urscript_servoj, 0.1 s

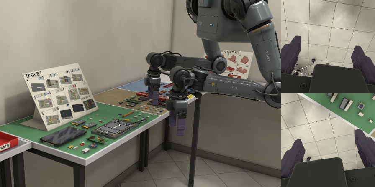R joints -29 5 -8 129 1 -100 8, 259 -213 135, 0 0 -100, 0 -100 0, 94. L joints -23 19 -25 129 31 -101 0, 260 198 135, 0 0 -100, 0 -100 0, 94. Torso joints 638. Base. Camera 638 1325 583, -19 -95 -26, -98 19 3
servoj([-0.5061, 0.0824, -0.1391, 2.2599, 0.0147, -1.7498, 0.1450]) # right
rq_move(0) # right
servoj([-0.4028, 0.3263, -0.4357, 2.2441, 0.5364, -1.7691, 0.0012]) # left
rq_move(0) # left
set_torso([0.638])
set_base([0.000, 0.000, 0.0000])

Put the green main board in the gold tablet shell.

servoj([-0.5040, 0.0845, -0.1383, 2.2592, 0.0143, -1.7520, 0.1454]) # right
servoj([-0.4020, 0.3236, -0.4364, 2.2436, 0.5366, -1.7685, 0.0007]) # left
set_base([0.035, 0.025, -0.1282])
